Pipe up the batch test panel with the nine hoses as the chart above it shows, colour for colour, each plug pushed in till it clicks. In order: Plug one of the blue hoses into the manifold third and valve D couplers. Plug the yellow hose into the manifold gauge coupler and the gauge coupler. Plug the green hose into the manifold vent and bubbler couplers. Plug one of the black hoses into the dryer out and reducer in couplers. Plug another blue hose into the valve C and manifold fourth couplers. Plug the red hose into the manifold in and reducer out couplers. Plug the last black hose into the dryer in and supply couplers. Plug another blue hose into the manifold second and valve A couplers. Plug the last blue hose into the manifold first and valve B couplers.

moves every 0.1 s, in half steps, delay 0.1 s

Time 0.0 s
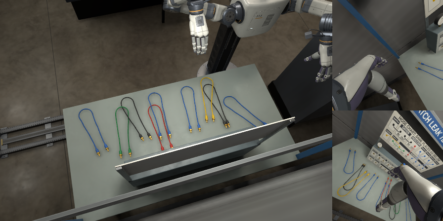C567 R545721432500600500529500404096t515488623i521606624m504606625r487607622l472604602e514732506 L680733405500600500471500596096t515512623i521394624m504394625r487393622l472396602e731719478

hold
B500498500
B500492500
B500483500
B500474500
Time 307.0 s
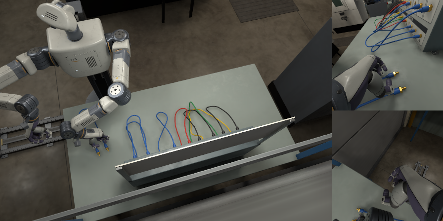C567 R362784330553582476418541459014t517526606i517568608m506543574r490540566l478539560e281753375 L419829336524589462415500447015t517474606i517432608m506456575r490460566l478461559e448768386

hold
hold
L499500498
hold
L502504499
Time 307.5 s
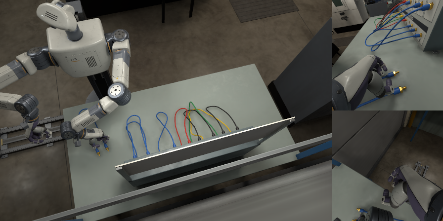C567 R361784330553582476418541459014t517526606i517568608m506543574r490540566l478539560e281752375 L419829335524589462415500447015t517474606i517432608m506456575r490460566l478461559e448769386

L520522498e520524503
L537542498498498501500e532542503
L530546497e524544504
L512536499e507534504
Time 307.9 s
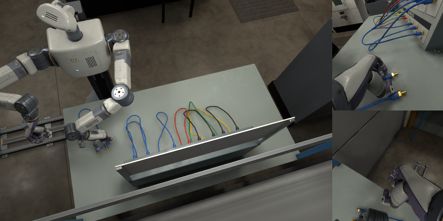C567 R361784330553582476418541459014t517526606i517568608m506543574r490540566l478539560e281753375 L424835335524589461416500446015t517474606i517432608m506456575r490460566l478461559e452773387

L500520500e501524504
hold
hold
hold
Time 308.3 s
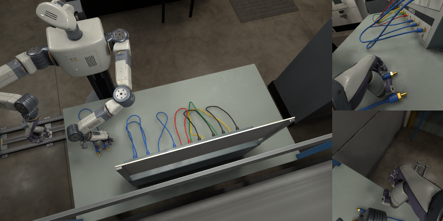C567 R361784330553581476418541459014t517526606i517568608m506543574r490540566l478539560e280752375 L425838335524589461416499446014t517474606i517433607m506456575r490460566l478461559e453778387

Lt500495500i500505500
hold
hold
Lt499502500i500505500
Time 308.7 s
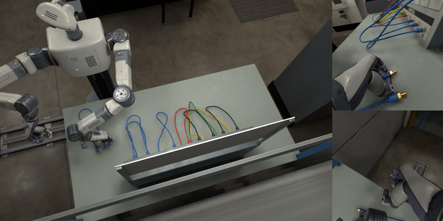C567 R361784330553581476418541459014t517526606i517568608m506543574r490540566l478539560e280752375 L424838335524589461416499446009t518471606i518436607m506456575r490460566l478461559e453778387

hold
Li500504500
Li500504501
Li501504501
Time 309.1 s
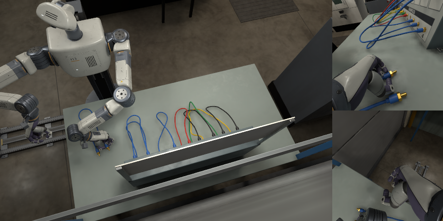C567 R362784330553582476418541459014t517526606i517568608m506543574r490540566l478539560e281752375 L425838335524589461416499446009t518472606i518440607m506456575r490460566l478461559e453778387

Li501504501
Li501505500
Li499500500
Lt501491497i501507495m500500498r500500499l501500499
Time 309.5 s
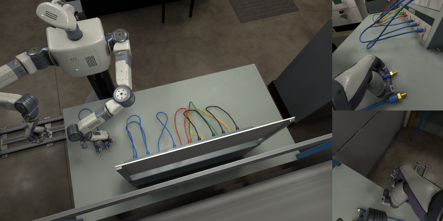C567 R361784330553582476418541459014t517526606i517568608m506543574r490540566l478539560e281752375 L425838335524589461416499446007t517473606i519444608m506456575r490460566l478461559e453778387

Lt502483493i503514490m500500497r500500497l501500497
Lt502477490i504519487
Lt501480490m500500497r500500497
Lt502480489i505521486m500500497r500500497l500500498
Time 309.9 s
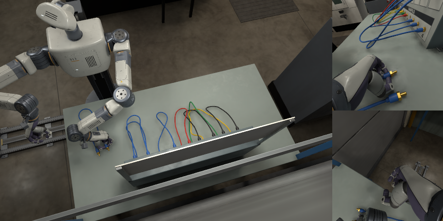C567 R361784330553581476418541459014t517526606i517568608m506543574r490540566l478539560e280752375 L424838335524589461416499446003t518468606i519444607m506456572r490460563l479461557e453778387

Lm500500497l500500498
Lm500500497r500500497l500499498
Lm500500497r500500497l501499498
L502498501
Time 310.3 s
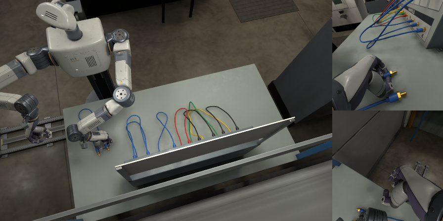C567 R361784330553581476418541459014t517526606i517568608m506543574r490540566l478539560e280752375 L424838335524589461416500446002t518467606i519444608m506456568r491460560l479460554e453778387

L504468505m500500497r500499498l500499498e508462498
L507434510497500503500e522432498
L518432528486498508500t501484490i505521485m500500497r499499498l500500498e557432509
R507502502 L531452549477496515500t501482488i505523483r499499499l500499498e580434518
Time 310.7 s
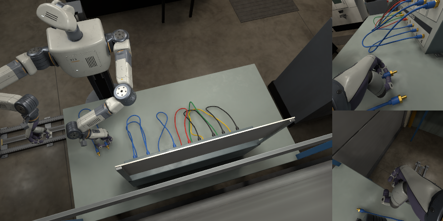C567 R361784329553582476418541459014t517526606i517568608m506543574r490540566l478539560e281753375 L425830337523588459416497446002t518467606i518443609m506456565r491459557l479459552e455771387

R540522503496502507500 L541466561474496518500m500499498e589430528
R572546504492502517500 L543474563475494520500r500498499e581428535
R590556503493502519500 L543476563475494520500e579434542
R593558504493504519500 L541474563475496520500e574440547
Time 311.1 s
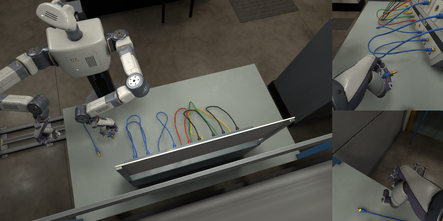C567 R371790330546584473415533458014t517526606i517568608m506543574r490540566l478539560e288751370 L433822349514581443419475446002t518466606i519443609m506455563r490458556l478458551e472757392

R589556506490504517500e613486453 L539474564476496519500e569446551
R590556507490502517500e621474463 L539472564476494517500e572460554
R589554506490502517500e628468476 L539474564474494518500e572480556
R589556506490504517500e635468486 L537476556476496517500t501486491i504520486
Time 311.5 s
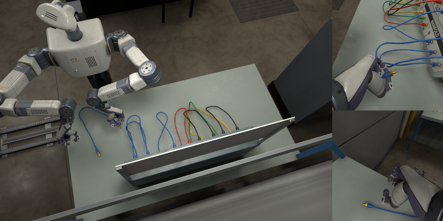C567 R390803331534588466411519459014t517526606i517568608m506543574r490540566l478539560e313748359 L441816362506569428426455450002t518466606i519443609m506455563r490457556l478458550e488746403

R589556506493504519500e638482494 L523486535486498510500t500491494i503516489m500500499r499499499l500500499
R587556504493502519500e635508499 Lt500495496i502513492
R573568502492502515500 L498500499500500500500
R554576501495502510500 Ll500500501
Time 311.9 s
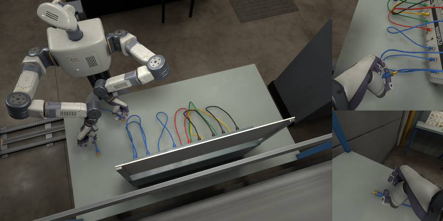C567 R409815332521589460408504460014t517526606i517568608m506543574r490540566l478539560e342745357 L445813368502563422430446454003t518467606i521443609m506455562r489457555l478458550e497744411

R530570502497500505500
R511556503 L501500502
R501534502
R498512501
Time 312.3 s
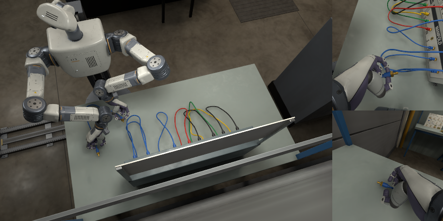C567 R414829332518589458408500461014t517526606i517568608m506543574r490540566l478539560e355754357 L445813368502563422430446454003t517467606i523443609m506455562r489456555l478458550e497744411

R498502501500500500500
hold
R500500500 Lt502494496i498514491m500500501
hold
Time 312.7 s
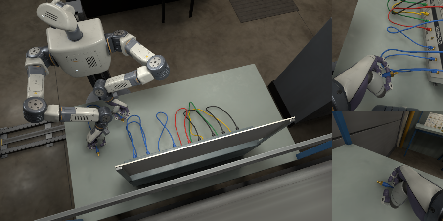C567 R414830332518589458408500461014t517526606i517568608m506543574r490540566l478539560e355755357 L445813368502563422430446454003t517467606i523443609m506455562r489456555l478458550e497744411

hold
R492516488500502500500
R484538473500504500500
R485546475500504500500
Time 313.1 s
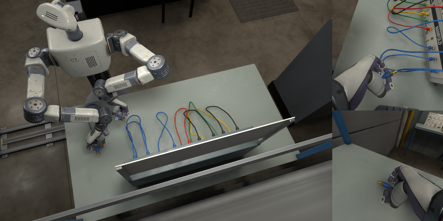C567 R413832330517589458408500462014t517526606i517568608m506543574r490540566l478539560e355756357 L445813368502563422430446454003t519467606i519443609m506455563r489456555l478458550e497744411

R492536488
R499524498 L500500500
hold
hold
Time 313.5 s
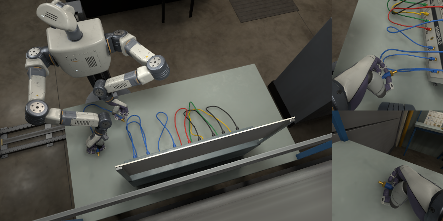C567 R411838327517589458407500463014t517526606i517567608m506543574r490540566l478539560e355761356 L445813368502563422430446454003t519467606i519443609m506455563r489456555l478458550e497744411

hold
Rt500501501i500499500
Rt500505500i500495500
hold
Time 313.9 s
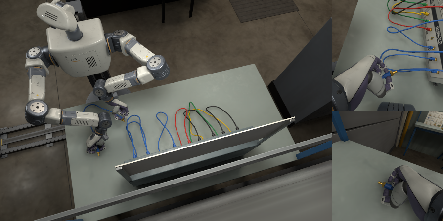C567 R411838328517589458407500463014t517527606i517567608m506543574r490540566l478539560e355761356 L445813368502563422430446454003t519467606i519443609m506455563r489456555l478458550e497744411

Rt500504500i501495500
Rt500498500i501495500
Ri501495500
Ri500495500
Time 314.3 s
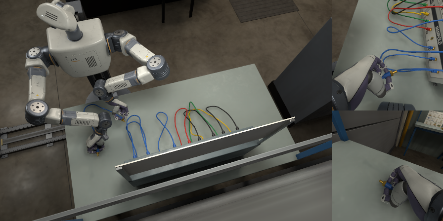C567 R411838327517589458407500463008t518529606i518561608m506543574r490540566l478539560e355761356 L445813368502563422430446454003t519467606i519443609m506455563r489456555l478458550e497744411

Ri500495500
Ri500495500
Ri500499500
Rt500510497i501493496m500500499r500500498l500500498 Lt499494497i503514491
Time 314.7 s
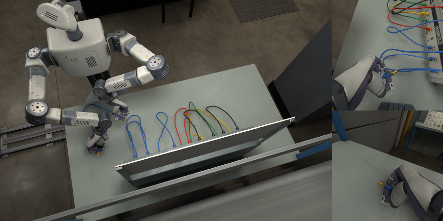C567 R411838327517589458407500463007t518527606i519556608m506543574r490540566l478539560e355761356 L445813368502563422430446454003t519467606i519443609m506455563r489456555l478458550e497744411

Rt501518492i503486490m500500497r500500497l501500497
Rt502523489i504482486
Rt502520490m500500497r500500497l501501497
Rt502521489i504479486m500500497r500500497
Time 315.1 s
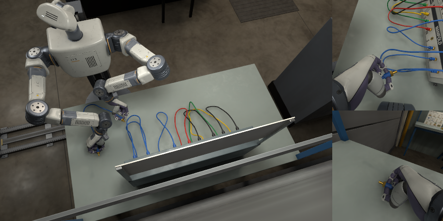C567 R412839328517589458407500463003t518532605i519556607m506544571r490540564l479539557e355761356 L445813368502563422430446454004t518467607i518443609m506455563r489456555l478458550e497744411

Rt502520489m500500497l501501498
Rm500500497r500500497l500500498
hold
Ri505478484m500500497r500501497l500500498
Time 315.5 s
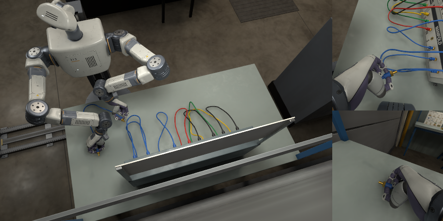C567 R412838328517589458407500463002t518533606i519557608m506544568r490540560l479540554e355761356 L445813368502563422430446454004t518468607i518443609m506455563r489456555l478458550e497744411

hold
Rm500500497r500501498l500501498
hold
R500488500 L510490493500502500500
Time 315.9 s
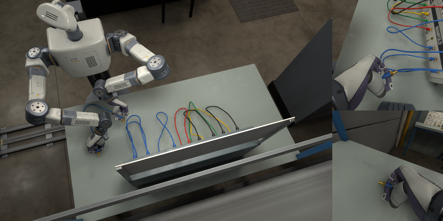C567 R412838327517589458407500463002t518533606i518557608m506544564r490541558l479540552e355761356 L445813368502563422430446454004t518468607i518443609m506455563r489456555l478458550e497744411

R502448501m500501499r500501499l500501499 L533464476501510502500
R511412501500500494500t502516491i504480487m500501499 L552440462499518502500
R526402503498502486500t502512493i504484490m500501498r500501498l500501498 L561430459499520502500
R536406502498502480500t501507496i503487493m500501498 L561430459498520501500i503514490
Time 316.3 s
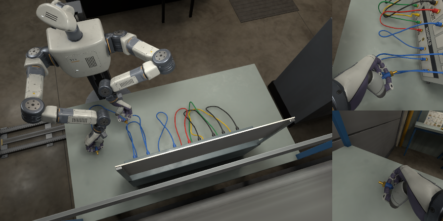C567 R413826328520589458407503463002t518534606i519557609m506545563r490542557l478542551e353755356 L453805362495563422427445460004t518468607i518443609m506455563r489456555l478458550e504742419

R541410499498502478500r499501499 L560432456498520501500i503514491
R541412499498502478500i503487492r499502500 L560434456500520500500i503515490
R544412500498502480500 L560432456501520502500i502514491e526492553
R544410502498502478500 L561432458499520502500t500493496e520492546
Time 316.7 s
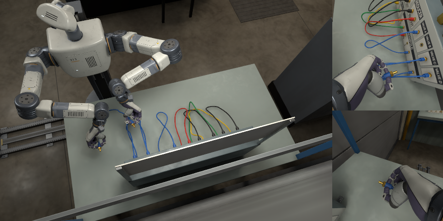C567 R422806328533584456408517464003t518533606i518557609m506545561r490543555l478542550e352746358 L465790353483563424422444472004t518468607i519443609m506455563r489456555l478458550e513740433

R544412502498502478500i503486491m500500501l500500501 L559434458498520501500
R542412502498502478500t501509495 L559434458498520501500t500492495i501515490
R542412500498502478500t501508495 L557434459498518501500t501494496i501513491
R544412500498502478500t501507496 L548446465498516501500t501493496i501514491
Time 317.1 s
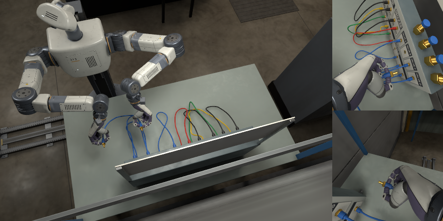C567 R432787328545577454411531465003t518533606i519557609m506545562r490544556l478542550e353739361 L478775344471562427420443484003t516467607i520443609m506455563r489456555l478458550e517740441

R542416502498502480500t501508496 L526472482t502490494i503516489
R534430503499500482500 L507492494
R519462501t501511494i503484489 Lt501492495i503514491
R504490499499500496500 Lt501493496i503513492
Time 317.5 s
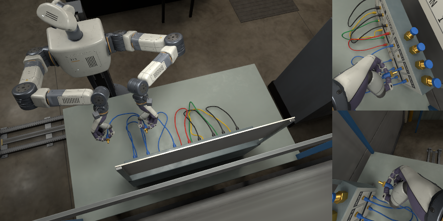C567 R441770328555569453416543466003t518533606i519557609m506545562r490544556l478542551e356734364 L482770340467561428419442488003t517468607i518443608m506455563r489456555l478458550e517740442

Rt500507496i502487492
hold
B500502500
Rt501507496 B500508500
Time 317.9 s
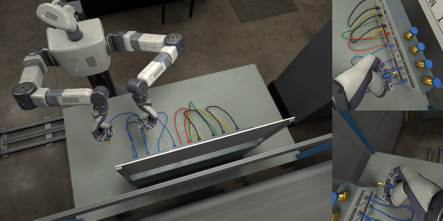C567 R441770328555569452417543466003t517533606i522557609m506545562r490544556l478542551e356733364 L482770340467561428419443488004t517468607i518443608m506455563r489456555l478458550e517740442

B500519500
B500532500
L509502504 B500543500
Rt503507496i499487491 B501552500
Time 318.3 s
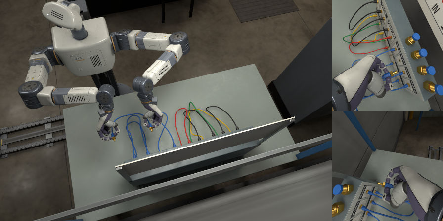C567 R447770330555568453417544466003t517533606i523557609m506545562r490544556l478542551e363733366 L488770342467562428419443488004t517468607i518443608m506455563r489456555l478458550e524739444

B501559500
B500562499
B500563499
B501562500
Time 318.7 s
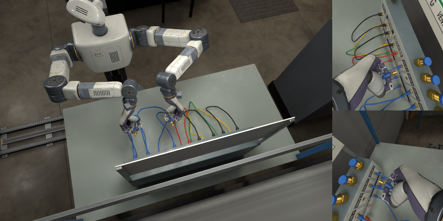C567 R475770338555569452416543466004t519533607i518557609m506545562r490544556l478542551e387733373 L517770350467561428419443488004t517468607i518443608m506455563r489456555l478458550e548740451

B501558500
B500553500
B500545500
B501535500
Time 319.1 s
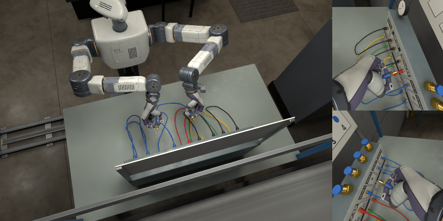C567 R500770345555569452416543466004t520533607i518557609m506545562r490544556l478542551e412733381 L541770357467561428419442488004t517468607i518443608m506455563r489456555l478458550e573740458

B501523500
B500511500
hold
hold
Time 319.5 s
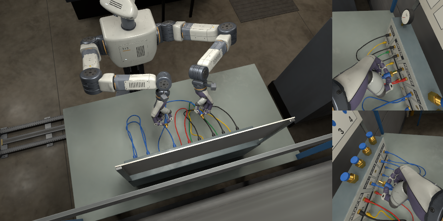C567 R509770348555569452416543466004t520533607i518557609m506545562r490544556l478542551e423733384 L550770360467561428419442489004t517468607i518443608m506455563r489456555l478458550e584740461

hold
hold
hold
Rt499507496
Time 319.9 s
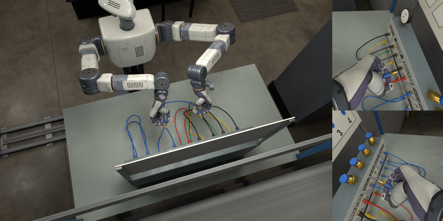C567 R507770348555569452416543466004t520533607i518557609m506545562r490544556l478542551e422733384 L548770359467561428419443488004t517468607i518443608m506455563r489456555l478458550e584740461

hold
hold
hold
hold
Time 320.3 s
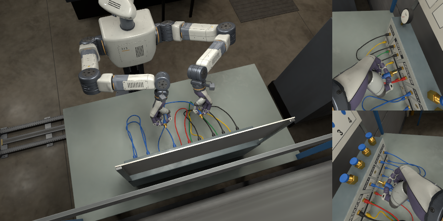C567 R507770348555569452416543466004t519533607i518557609m506545562r490544556l478542551e423733384 L548770359467561428419443489004t517468607i518443608m506455563r489456555l478458550e584740461

hold
R500538492507500496500 L511528488510500505500
R501578481514498490500 L520554475519500509500
R500598473518498489500t500508496i503486491 L522564469522500510500
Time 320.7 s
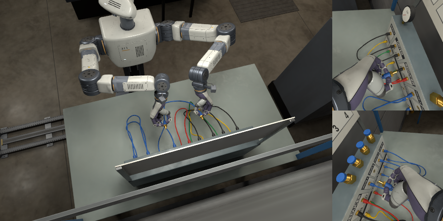C567 R508775347556569455417546467004t519533607i518557609m506545562r490544556l478542551e422735383 L550774359465564431420441486004t517468607i518443608m506455563r489456555l478458550e584740460

R500596473518498489500t500507496i503487491 L521558471519502509500
R500592479518498489500 L515542481515500508500
R501590481518498489500t500508496i503486491 L512528490510500505500
R500592479517498487500 L505514496
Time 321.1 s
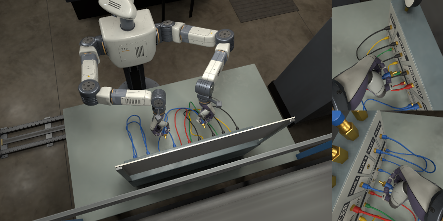C567 R508796342563569465422557473004t519533607i518557608m506545562r490544556l478542551e418748377 L554785353461570440424439478004t517468607i518443608m506455563r489456555l478458550e582744454

R500596477517498487500t500507496i503487492 L501506498
R500596477518500489500t500509495i503486491
R507590479516500489500t500514493i503484491
R530564487510498493500t501516491i504482489 Lt500493495
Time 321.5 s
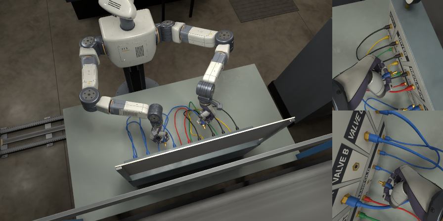C567 R509816337569567474428566481004t518533607i518557608m506545562r490544556l478542551e416761374 L554786353460570441424439478004t517468607i518443608m506455563r489456555l478458550e582745453

R552540491505498496500t501518489i504480487
R546522485t502520488i504478485
R526516474t502518490i504479487
R508508477t502513493i504483490r500500499
